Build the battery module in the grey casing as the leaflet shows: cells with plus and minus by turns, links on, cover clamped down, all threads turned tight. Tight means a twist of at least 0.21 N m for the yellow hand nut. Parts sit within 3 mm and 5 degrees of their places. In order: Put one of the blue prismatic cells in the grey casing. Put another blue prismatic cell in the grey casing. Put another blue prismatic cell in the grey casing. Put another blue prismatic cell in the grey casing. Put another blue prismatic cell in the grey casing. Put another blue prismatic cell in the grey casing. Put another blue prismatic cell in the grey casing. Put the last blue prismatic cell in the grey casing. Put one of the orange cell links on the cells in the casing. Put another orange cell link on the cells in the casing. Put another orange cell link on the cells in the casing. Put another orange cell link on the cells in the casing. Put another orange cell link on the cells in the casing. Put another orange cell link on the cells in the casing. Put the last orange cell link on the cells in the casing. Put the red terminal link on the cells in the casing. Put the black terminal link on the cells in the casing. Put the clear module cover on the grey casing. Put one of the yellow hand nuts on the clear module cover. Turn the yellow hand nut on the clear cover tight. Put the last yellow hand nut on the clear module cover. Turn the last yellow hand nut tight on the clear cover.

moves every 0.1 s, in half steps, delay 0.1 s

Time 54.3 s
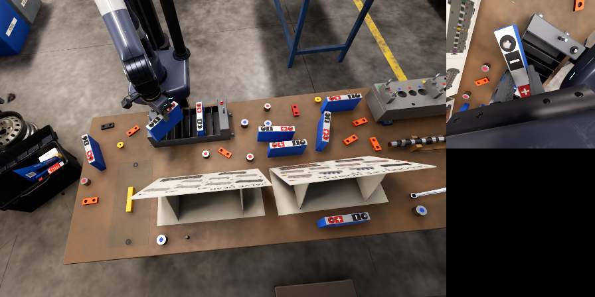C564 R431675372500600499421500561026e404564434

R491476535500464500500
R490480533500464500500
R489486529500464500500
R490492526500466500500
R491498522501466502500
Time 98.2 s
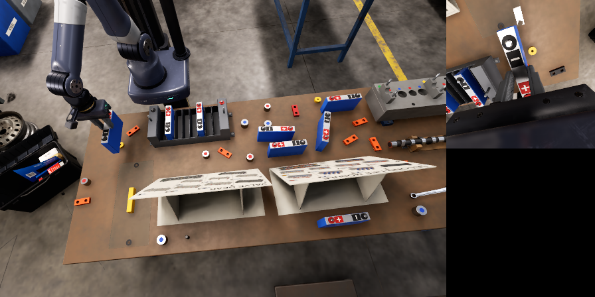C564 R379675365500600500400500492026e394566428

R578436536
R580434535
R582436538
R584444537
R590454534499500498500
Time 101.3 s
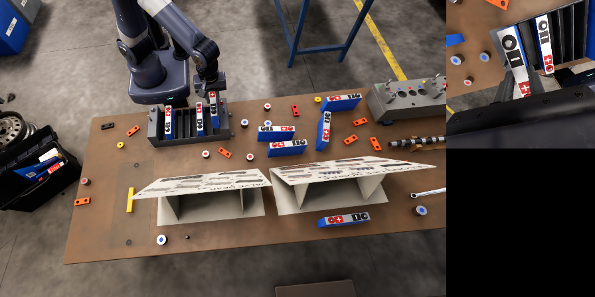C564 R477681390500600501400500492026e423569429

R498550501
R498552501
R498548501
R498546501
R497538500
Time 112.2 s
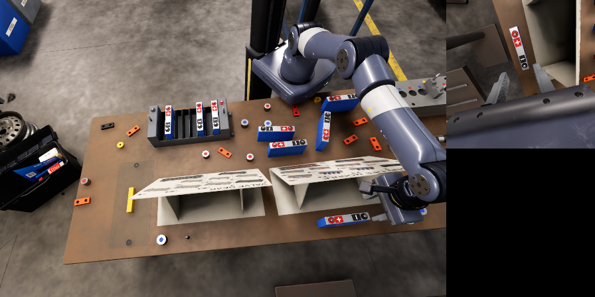C564 R590664280500600501490499600046e579608364

R500498503
hold
hold
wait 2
R500496503
hold
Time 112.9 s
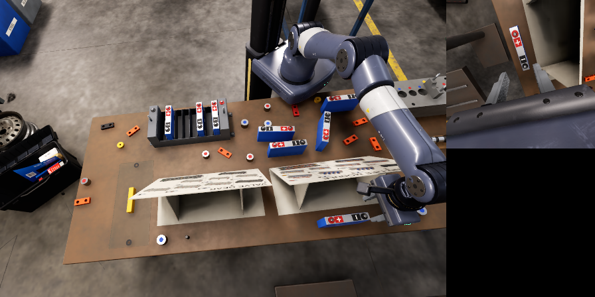C564 R590666280500600500491500600046e579608364

hold
R498498504
hold
hold
R500514503
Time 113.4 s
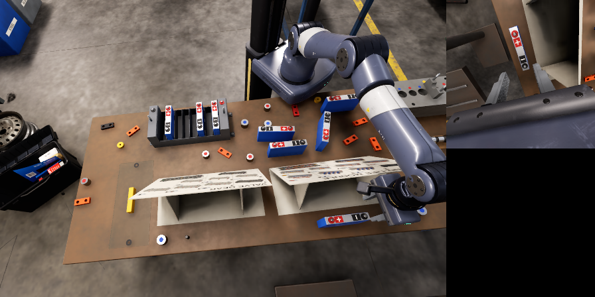C564 R590665280500600500491500600046e579608365

R500532503
R501550502
R501558502
R501564502
R498562501498498501500
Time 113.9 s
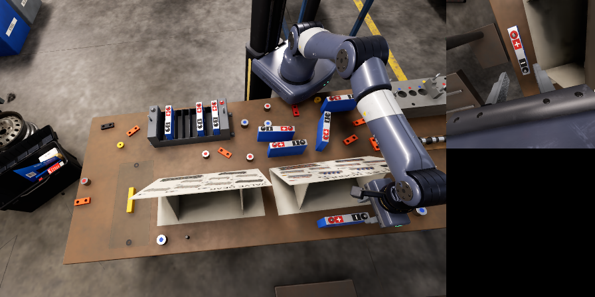C564 R590676281500600500491500600046e579609364

R498564501
R501562502
R501562502
R500562503
R500562503
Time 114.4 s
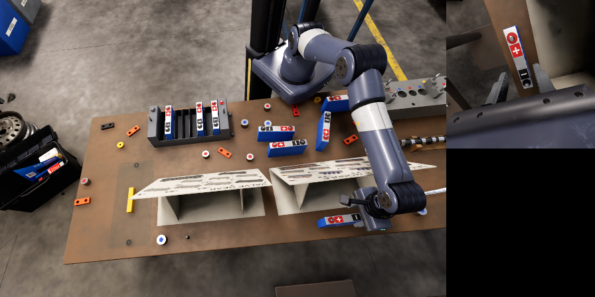C564 R590694280500600500490500599046e580613362

R498558501
R498544501
R498528501
R500514503
hold
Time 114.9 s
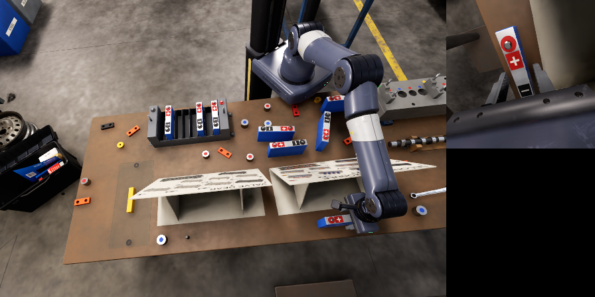C564 R590708280500600500490500599046e580618359

hold
hold
R500498503500500500460
R500498503500500500460
R498498501500500500460
hold
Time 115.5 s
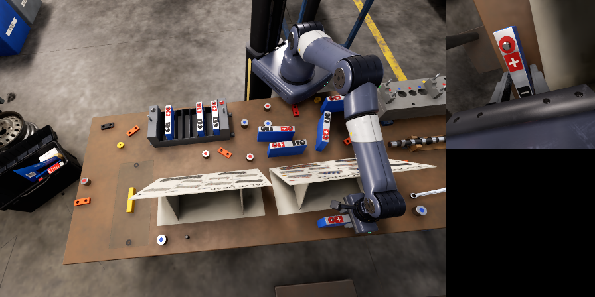C564 R590709281500600500490500599031e580619359

R500498503
hold
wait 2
R500480503
R500460503
R500426500
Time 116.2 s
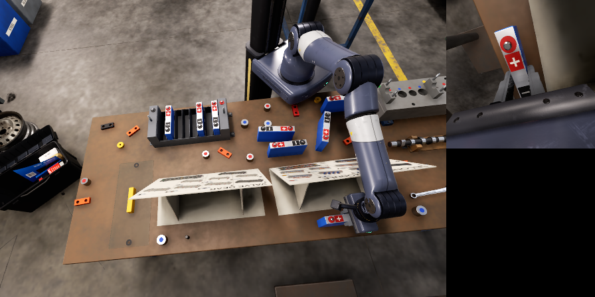C564 R590707281500600500490499599026e580618359

R498400501
R498386501
R500386503
R500386503
R500384503
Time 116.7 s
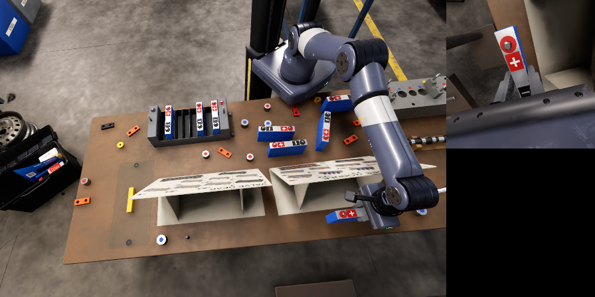C564 R590683281500600500490500599026e579610364

R496386505
R495388509
R489390519
R482392526
R472398539
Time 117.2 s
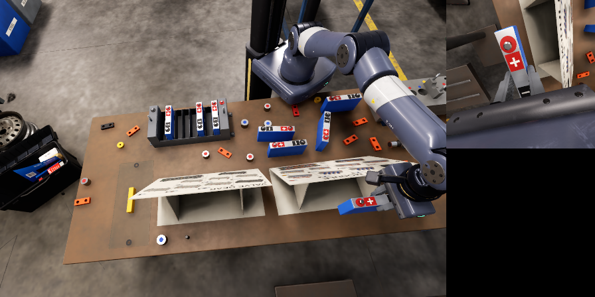C564 R588650283500600500490500599026e579606366

R463408551500502500500
R449428565500506500500
R432450570500512500500
R421472571500520500500
R417492569500524500500
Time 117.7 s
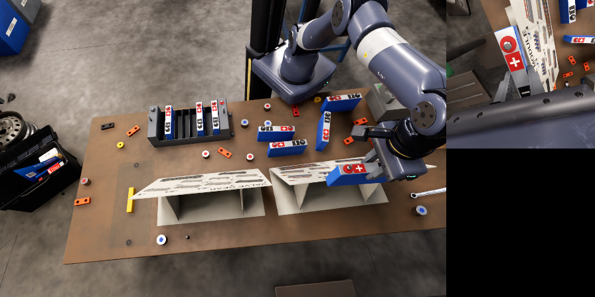C564 R574632298500600500497500600026e572588380

R414506566500526500500
R415514563500528500500
R412518563500530500500
R412518563500530500500
R412518563500530500500
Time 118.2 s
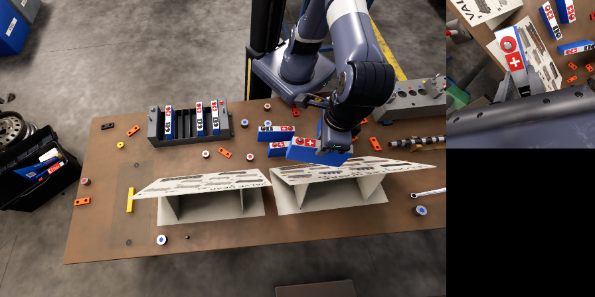C564 R550636315500600500524500597026e564575398

R414518561501530502500
R415518560501528502500
R414518561500528500500
R414518561500528500500
R414520561500530500500
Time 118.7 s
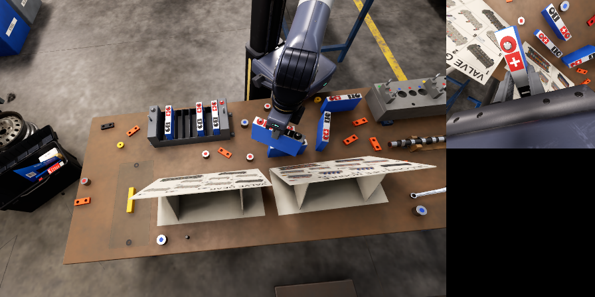C564 R526643332500600500550500587026e557570410

R414518561500530500500
R414518561500530500500
R414520561501528502500
R415520560501528502500
R415520560500530500500
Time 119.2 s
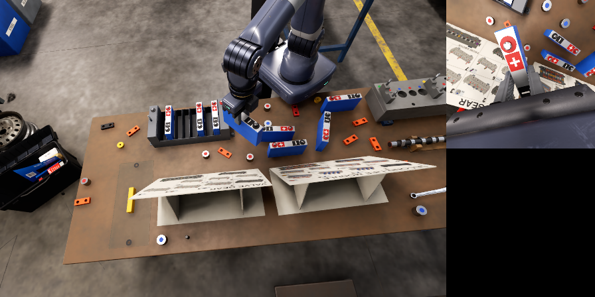C564 R504649347500600500570500571026e551570415

R414518561500530500500
R412518560500528500500
R412518560501528502500
R414520561501530502500
R415520560500530500500
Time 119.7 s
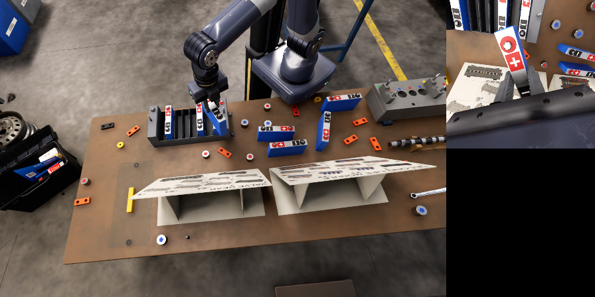C564 R477656366500600500589500546026e541572417

R414520559500528500500
R416520557500528500500
R417524559501528502500
R420532557501528502500
R433546547500524500500
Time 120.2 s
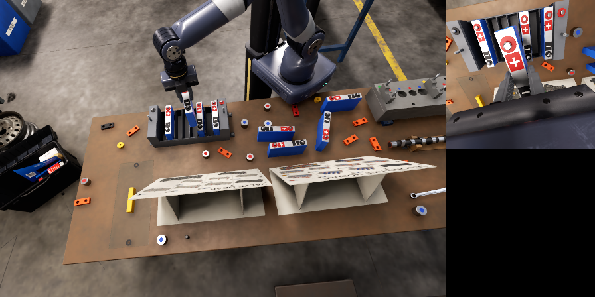C564 R453664382500600500598500520026e526578419

R446556539500518500500
R470552523498510501500
R490540507498504501500
R502520499
hold
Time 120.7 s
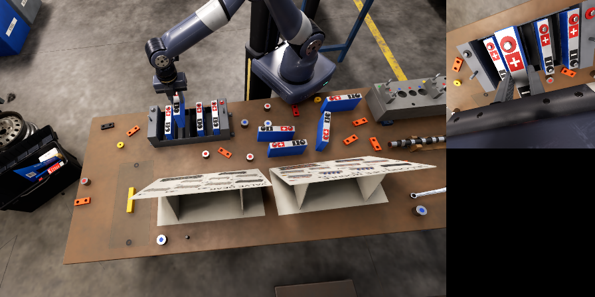C564 R443679389500600499600500508026e515585420

hold
hold
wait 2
R506494498
hold
hold
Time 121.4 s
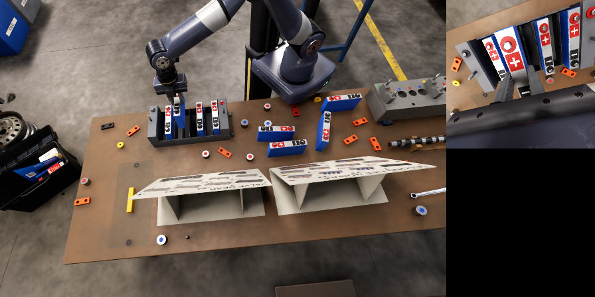C564 R443679389500600500600500508026e515586419

hold
R505500496
R508508491
R507520492
R503528498
R503540500
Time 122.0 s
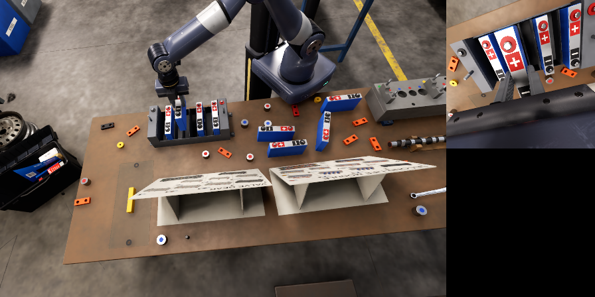C564 R444682387500600500600500508026e514586418

R503548500
R503554500
R501554502
R501550502
R503546500
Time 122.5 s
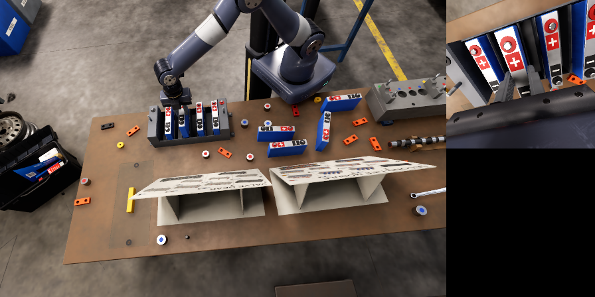C564 R444695387500600500600500508026e509592416

R504536499
R503522500
R502506499
hold
R503494500500500500500
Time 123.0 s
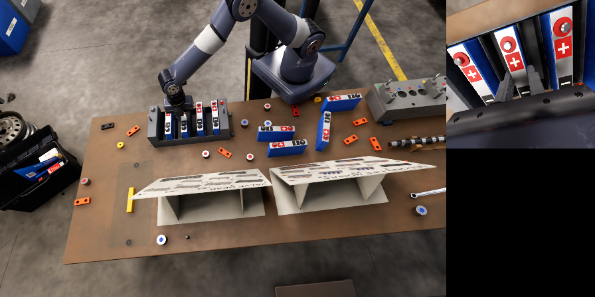C564 R444706387500600500600500508026e506596415

hold
R503498500500500500520
hold
hold
hold
hold
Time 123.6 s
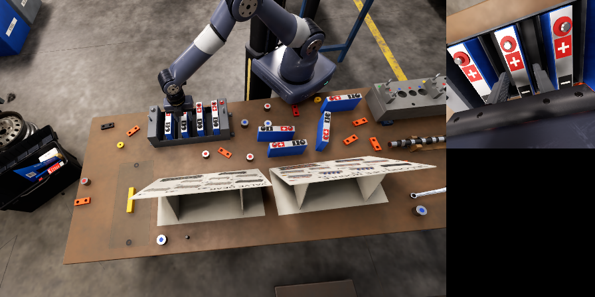C564 R444706387500600500600500508046e506596415

hold
hold
hold
R501500502
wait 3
R503480500
R509460498500498500500
R528442491500490500500
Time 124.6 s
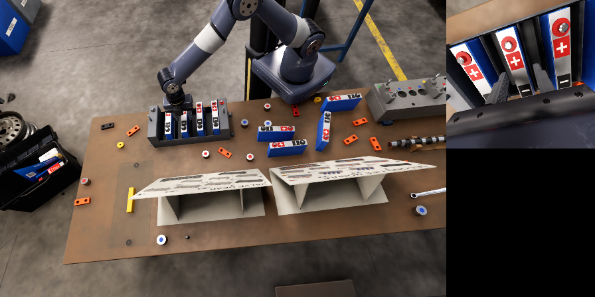C564 R444704388500600500600500508046e506595415

R552434483500480500500
R573448477501470502500
R585472473500464500500
R592486469500462500500
R591494470500464500500
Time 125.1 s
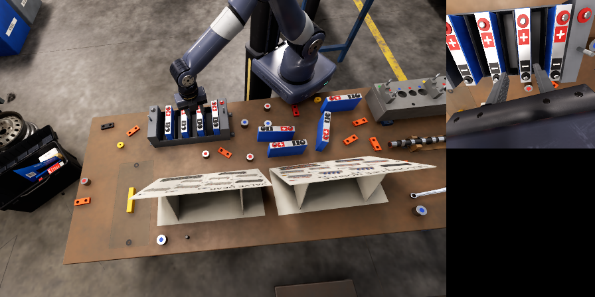C564 R461691382500600500594500533046e519583415

R591498470502464499500
R591500470502462499500
R591500470499462498500
R589498472499464498500
R589498472500464500500
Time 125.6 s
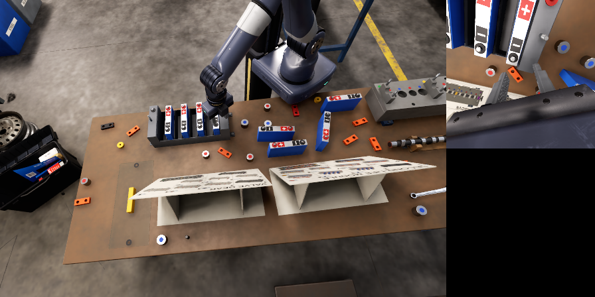C564 R486691374500600500577500564046e533576414

R590498469500462500500
R590498469499462498500
R589498472499464498500
R589498472500464500500
R589498472500464500500
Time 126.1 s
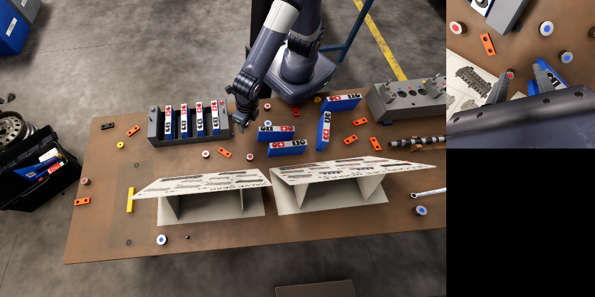C564 R510691366500600500550500587046e546572413

R590498469500462500500
R588500470500462497500
R588500470500464497500
R589500472500464500500
R585504473500464500500
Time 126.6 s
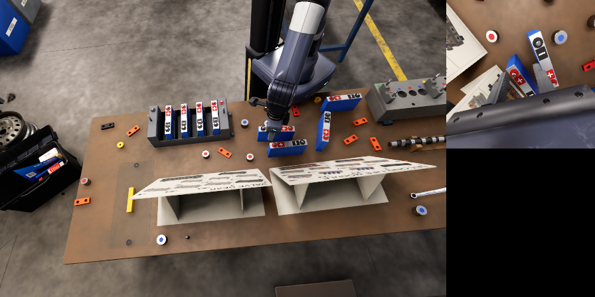C564 R535691357499600501516500599046e556570411

R576512474499468498500
R555520480499478498500
R533524490499486498500
R513516497
R504504499502498499500
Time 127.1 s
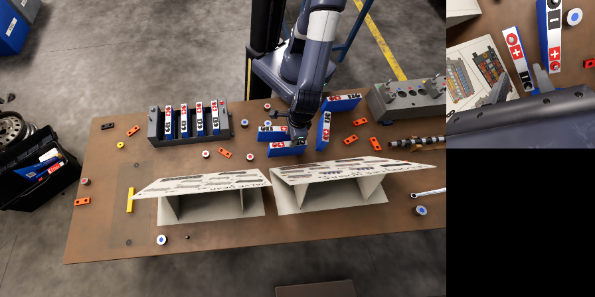C564 R551695352499600500493500600046e562571406

hold
hold
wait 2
R498500501
R497500502
hold
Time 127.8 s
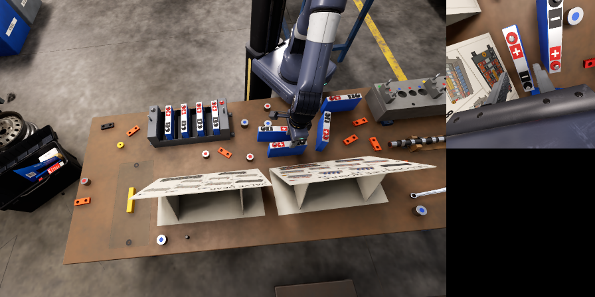C564 R551695352500600501493499600046e562572405

hold
hold
R500510500
R500522500497500500500
R500534500
R500536503
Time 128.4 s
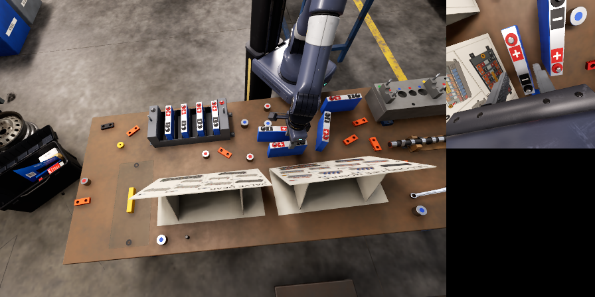C564 R551698352500600500493500600046e561572404

R500530503
R500522500
R500510500
R500502500
hold
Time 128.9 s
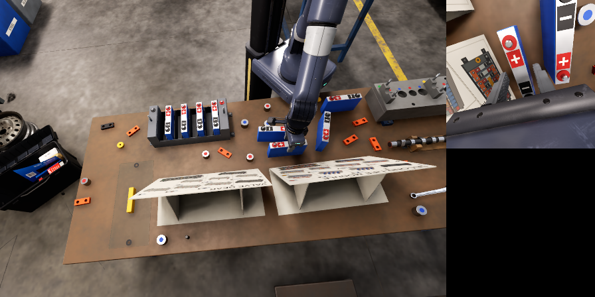C564 R551705352500600500493500600046e560575398

hold
R500498500500500500460
R501498502500500500460
R501500502500500500460
R498500501500500500464
hold
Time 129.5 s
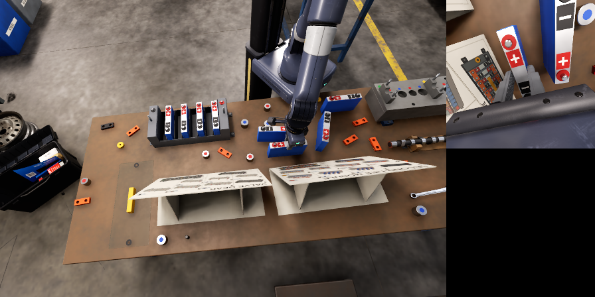C564 R551705352500600500493500600026e560575398

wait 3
R499484498500498500500
R496466495500496500500
R486440485498490501500
R476418475498484501500
R468408464500476500500
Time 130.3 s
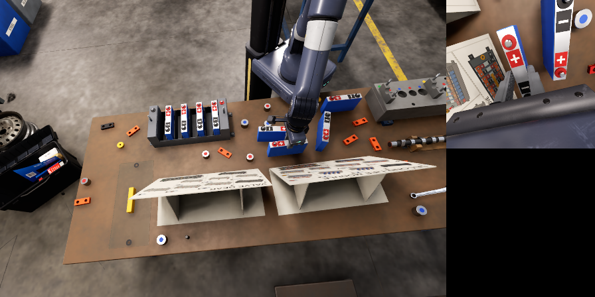C564 R549698351500600500489500599026e561573403

R460410458500470500500
R448416459498468501500
R437422468498466501500
R422434484500464500500
R411450503500464500500
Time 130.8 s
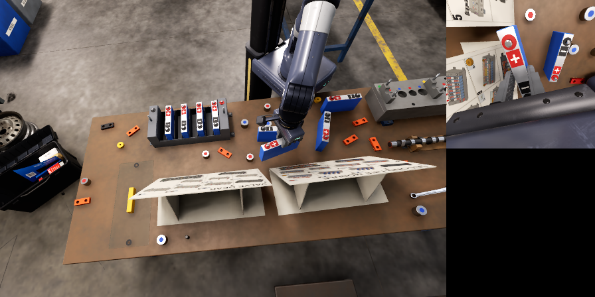C564 R536675341500600500461500592026e559571409

R405464520498466501500
R402476533498468501500
R399486540500468500500
R402490543501470502500
R403490542500472503500
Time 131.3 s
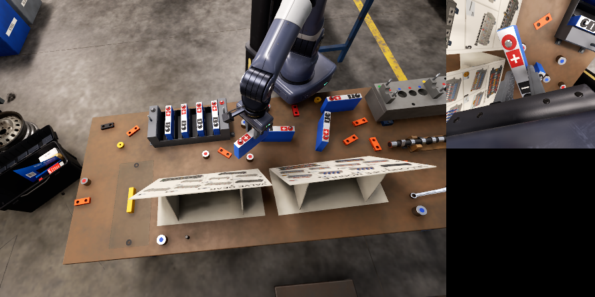C564 R513668345500600500436500577026e550571411

R403490544500472500500
R405492543500472500500
R402492543500472503500
R403490542501472502500
R405488543500472500500
